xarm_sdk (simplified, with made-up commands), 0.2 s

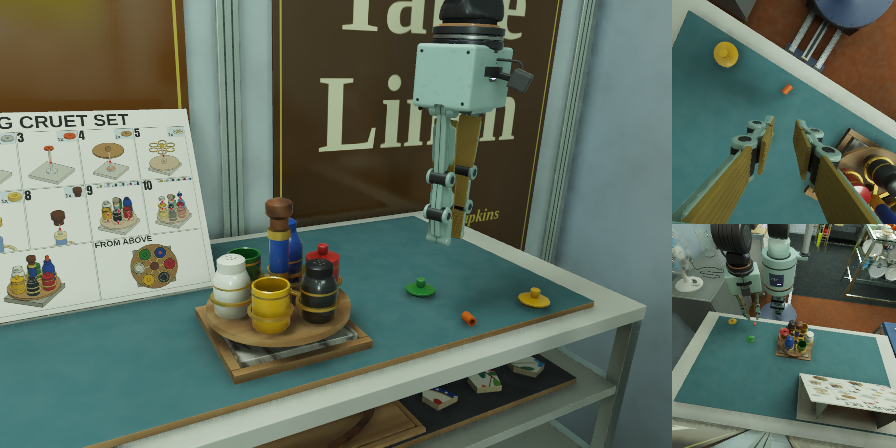R 723 -26 151, 0 1 -100, -39 92 1, 29. Camera 174 451 381, 83 -45 -32, -47 -88 3
arm.set_servo_cartesian([722.8, -25.7, 151.0, 179.4, 0.3, -156.8])
arm.set_gripper_position(142)

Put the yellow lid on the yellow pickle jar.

arm.set_servo_cartesian([708.1, -75.7, 132.4, 180.0, 0.0, -160.2])
